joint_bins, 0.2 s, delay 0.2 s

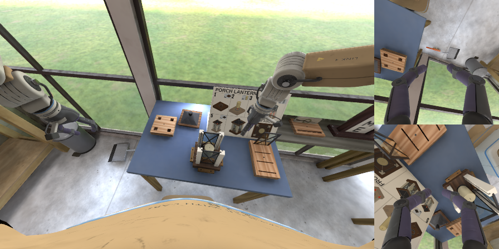R joints 105 28 -126 91 -60 14 19, 424 -266 222, -1 2 -100, -69 73 2, 21, tips 0 -19 146, 0 18 146. L joints 121 65 -122 118 -77 0 69, 358 421 292, 16 5 -99, -31 95 0, 42, tips 0 30 146, 0 -29 147. Torso joints 628. Base. Camera 91 3 709, 60 1 -80, 3 -100 0

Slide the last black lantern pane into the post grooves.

124 139 127 114 126 131 76 42 128 128 128 128 128 128 128 128 128 128 128 128 128 85 128 128 128 128 128 128 128 128 128 128
